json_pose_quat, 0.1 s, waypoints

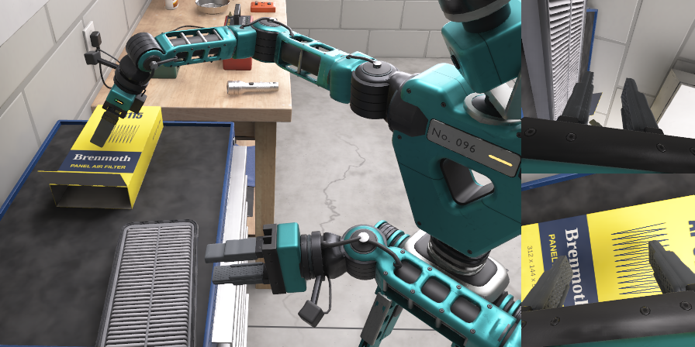R 406 -666 105, 38 -38 -84, -71 -70 0, 94. L 514 -150 151, 67 -72 -17, 14 -11 98, 36. Camera 823 258 698, -55 -57 -60, -72 69 0
{"right": {"position": [0.406, -0.666, 0.105], "rotation": [0.106, 0.885, -0.372, 0.258], "gripper": 0.094}, "left": {"position": [0.514, -0.150, 0.151], "rotation": [0.600, 0.709, 0.290, 0.229], "gripper": 0.036}}

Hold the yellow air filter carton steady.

{"right": {"position": [0.406, -0.665, 0.105], "rotation": [0.113, 0.886, -0.366, 0.260]}, "left": {"position": [0.525, -0.127, 0.085], "rotation": [0.497, 0.756, 0.346, 0.248]}}
